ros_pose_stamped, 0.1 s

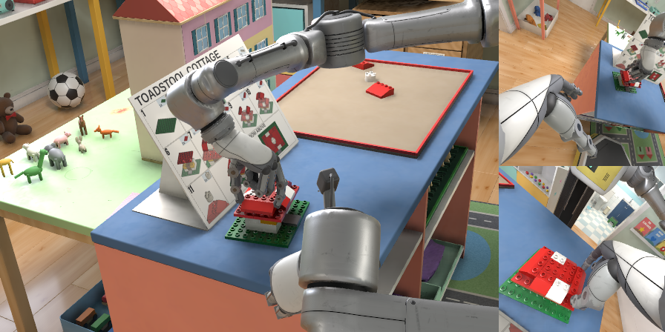R 671 -66 82, 1 -2 -100, -90 43 -1, 38, tips 12 13 134, 17 86 135, 7 48 68, -11 46 60. L 603 299 176, -53 -63 -57, -83 25 50, 104, tips 9 10 133, 25 -112 135, 6 -113 135, -11 -113 131. Base. Camera 719 974 716, -3 -88 -48, -100 7 -7
right_pose: {position: {x: 0.6711, y: -0.0659, z: 0.0817}, orientation: {x: 0.532, y: -0.847, z: 0.008, w: 0.002}}
right_gripper: {position: 0.0378}
right_thumb: {thumb_x: 0.0125, thumb_y: 0.0132, thumb_z: 0.1339}
right_index: {index_x: 0.0166, index_y: 0.0863, index_z: 0.1352}
right_middle: {middle_x: 0.0070, middle_y: 0.0481, middle_z: 0.0679}
right_ring: {ring_x: -0.0107, ring_y: 0.0463, ring_z: 0.0601}
left_pose: {position: {x: 0.6033, y: 0.2986, z: 0.1759}, orientation: {x: 0.611, y: -0.642, z: 0.048, w: 0.461}}
left_gripper: {position: 0.1037}
left_thumb: {thumb_x: 0.0088, thumb_y: 0.0099, thumb_z: 0.1331}
left_index: {index_x: 0.0249, index_y: -0.1124, index_z: 0.1349}
left_middle: {middle_x: 0.0065, middle_y: -0.1126, middle_z: 0.1353}
left_ring: {ring_x: -0.0114, ring_y: -0.1131, ring_z: 0.1313}
base: {forward: 0.0000, left: 0.0000, turn_left: 0.000}

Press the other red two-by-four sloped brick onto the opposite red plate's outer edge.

right_pose: {position: {x: 0.6708, y: -0.0661, z: 0.0808}, orientation: {x: 0.532, y: -0.846, z: 0.011, w: 0.006}}
right_gripper: {position: 0.0229}
right_thumb: {thumb_x: 0.0125, thumb_y: 0.0452, thumb_z: 0.1279}
right_index: {index_x: 0.0196, index_y: 0.0545, index_z: 0.1281}
right_middle: {middle_x: 0.0070, middle_y: 0.0479, middle_z: 0.0679}
right_ring: {ring_x: -0.0106, ring_y: 0.0463, ring_z: 0.0600}
left_pose: {position: {x: 0.6033, y: 0.2984, z: 0.1759}, orientation: {x: 0.611, y: -0.641, z: 0.048, w: 0.461}}
base: {forward: 0.0000, left: 0.0001, turn_left: 0.000}
